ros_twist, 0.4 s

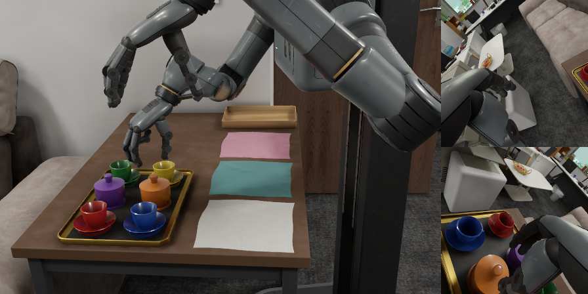R 462 82 130, 1 1 -100, 93 37 1, 50, tips 17 13 124, 27 80 125, 6 80 125, -13 40 67. L 415 442 389, 0 0 -100, -100 0 0, 96, tips 17 13 122, 29 -106 123, 6 -107 125, -18 -107 121. Base. Camera 377 1150 584, -7 -92 -38, -99 9 -4

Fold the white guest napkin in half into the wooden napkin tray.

right_twist: {linear: {x: 0.000, y: 0.000, z: 0.001}, angular: {x: 0.00, y: 0.00, z: 0.00}}
right_gripper: {position: 0.050}
right_thumb: {thumb_x: 0.000, thumb_y: 0.000, thumb_z: 0.000}
right_index: {index_x: 0.000, index_y: 0.000, index_z: 0.000}
right_middle: {middle_x: 0.000, middle_y: 0.000, middle_z: 0.000}
right_ring: {ring_x: 0.000, ring_y: 0.000, ring_z: 0.000}
left_twist: {linear: {x: 0.000, y: 0.000, z: 0.000}, angular: {x: 0.00, y: 0.00, z: 0.00}}
left_gripper: {position: 0.096}
left_thumb: {thumb_x: 0.000, thumb_y: 0.000, thumb_z: 0.000}
left_index: {index_x: 0.000, index_y: 0.000, index_z: 0.000}
left_middle: {middle_x: 0.000, middle_y: 0.000, middle_z: 0.000}
left_ring: {ring_x: 0.000, ring_y: 0.000, ring_z: 0.000}
cmd_vel: {linear: {x: -0.007, y: 0.000}, angular: {z: 0.006}}
